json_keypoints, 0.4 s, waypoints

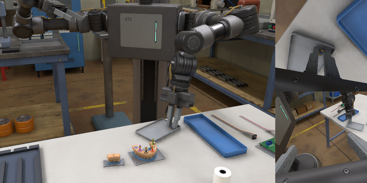R 378 -226 340, -8 90 -42, 99 13 10, 110. L 607 252 19, 25 -10 -96, 36 93 0, 13. Camera 1464 377 480, -89 -26 -37, -28 96 0
{"right": {"points": [387.5, -334.6, 390.1, 314.2, -234.6, 333.1, 442.4, -217.5, 346.6]}, "left": {"points": [576.6, 263.2, 135.1, 612.5, 266.9, 19.4, 600.6, 236.3, 19.4]}}

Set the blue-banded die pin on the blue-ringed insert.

{"right": {"points": [387.7, -335.0, 389.9, 314.4, -235.0, 332.9, 442.5, -217.8, 346.3]}, "left": {"points": [525.5, 283.9, 112.2, 607.3, 268.9, 24.2, 595.2, 238.3, 24.3]}}
